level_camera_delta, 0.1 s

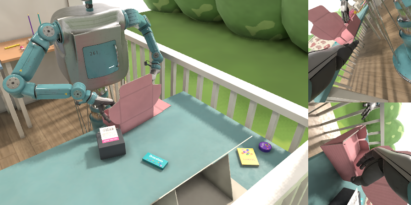R -224 786 1062, 41 81 -41, 73 -3 69, 36, tips 15 21 125, 21 72 125, 5 72 125. L -34 877 1505, -3 99 -14, 24 14 96, 30, tips 57 -103 74, 27 -143 97, 4 -153 102. Base. Camera 1628, -1 55 84, 100 2 0

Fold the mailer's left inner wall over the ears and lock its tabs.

R501488503522503516499t500500500i500500500m500500500 L500500500500500500499t500499500i500500500m500500501 B500500500
